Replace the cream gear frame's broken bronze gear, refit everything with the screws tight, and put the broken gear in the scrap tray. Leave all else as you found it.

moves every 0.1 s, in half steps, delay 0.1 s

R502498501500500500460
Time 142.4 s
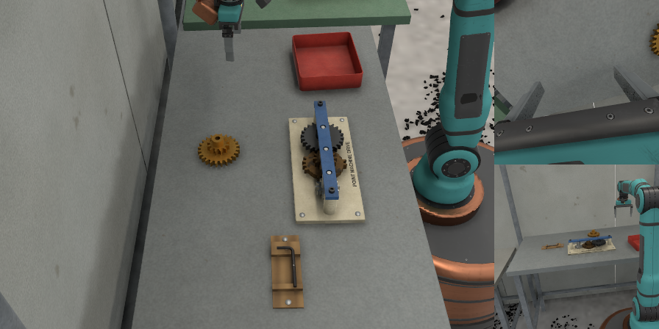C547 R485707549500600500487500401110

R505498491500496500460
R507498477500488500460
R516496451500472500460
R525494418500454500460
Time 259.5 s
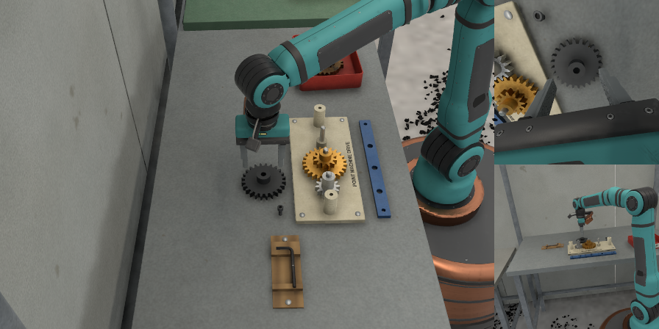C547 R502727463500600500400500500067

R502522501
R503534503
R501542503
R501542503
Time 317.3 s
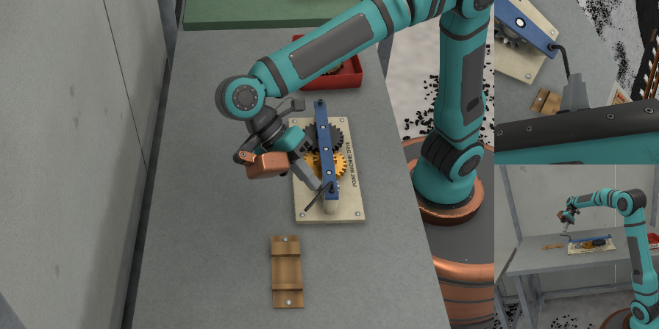C547 R528710431565566463552425459000

R499518504478494465500
hold
hold
R504498501497500497500
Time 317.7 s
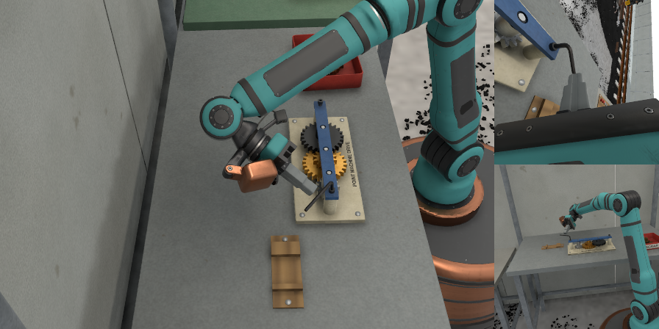C547 R527713431577547458537412470000

hold
hold
hold
R503500503503506503516
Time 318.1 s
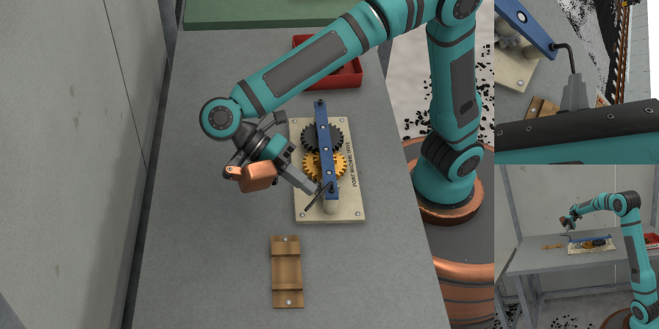C547 R528713431578546457537412471000

R503502503505514504500
R508504502506522506500
R511506499506526506500
R514508496506522506500
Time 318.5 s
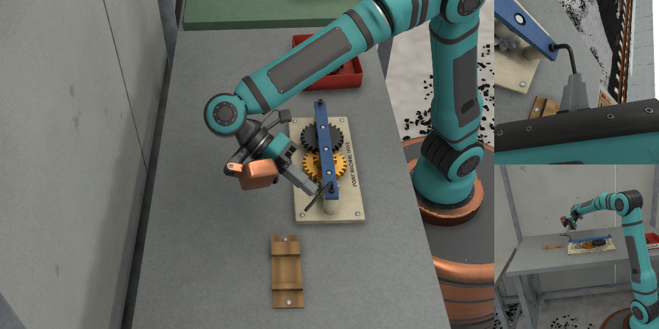C547 R528714431572549451535413465015

R515510494505516504500
R513508494
R510506495
hold
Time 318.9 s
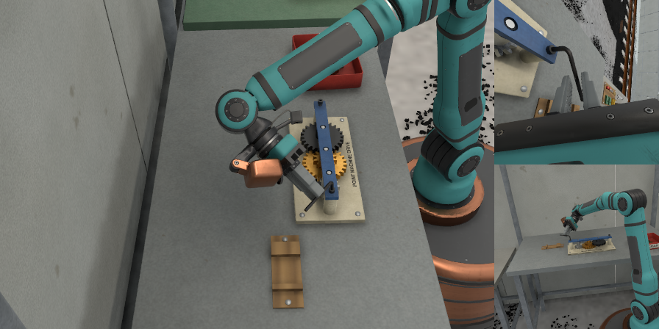C547 R530716430568552448534415460016

hold
hold
hold
R502496501500500500484
hold
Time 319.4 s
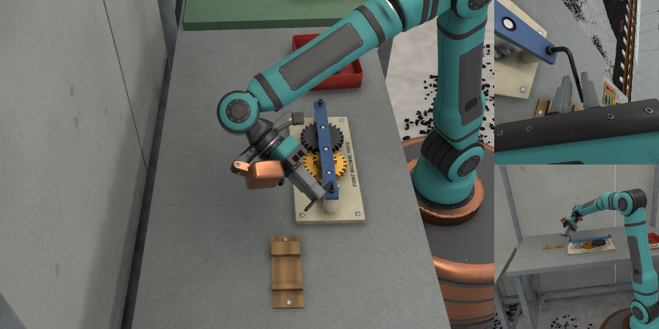C547 R530716430568552448534415460016

hold
R502498501
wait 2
R503496503497500503500
R503494503494502506500
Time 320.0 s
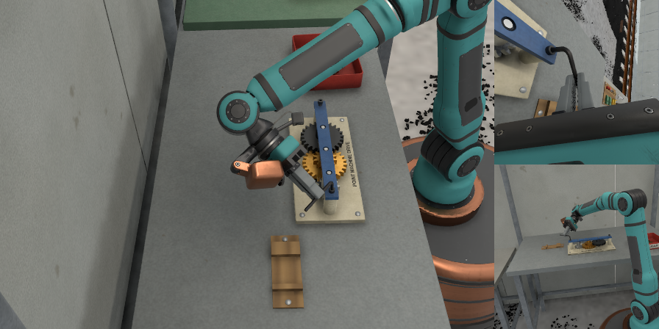C547 R530716430568551448534415460005

R503492505491506510500
R500492506491510510500
R497492510493520508500
R494494511496526505500
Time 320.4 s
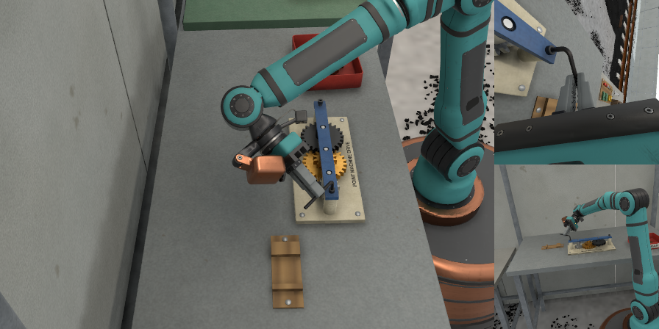C547 R530715430562552442536415463005

R493494515499532504500
R491496514499536502500
R491496516500538500500
R493496516500538500500
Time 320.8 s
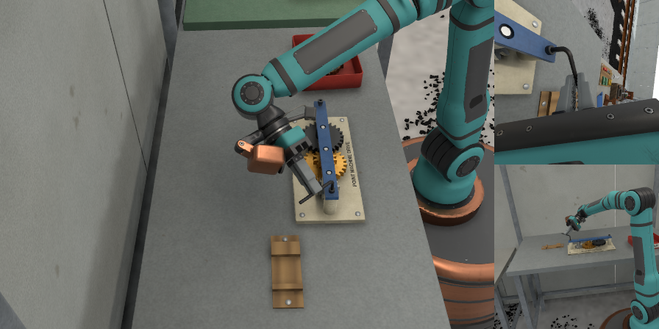C547 R529715432549552430530414458005

R493496516502538501500
R493496516502538501500
R494498517503536499500
R494498517503532499500
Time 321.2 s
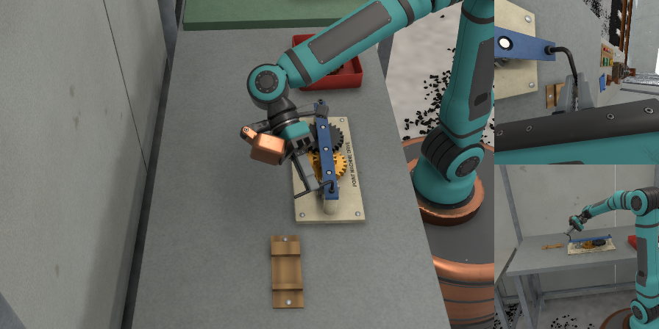C547 R528715434535552422522415453005

R497498516501526498500
R498498514503518499500
hold
R499498508503506499500
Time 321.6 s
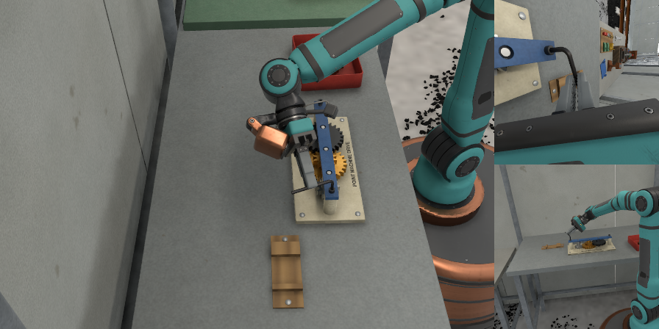C547 R527715435524552418515414451005

hold
hold
hold
R501498504503496499500
R501498503503492499500
